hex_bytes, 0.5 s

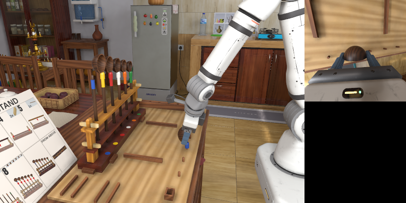R 121 467 856, -13 93 34, 25 -30 92, 65. Base. Camera 542, 0 36 93, 100 1 0

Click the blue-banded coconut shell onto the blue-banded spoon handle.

B038074787FB8098047F1800800800
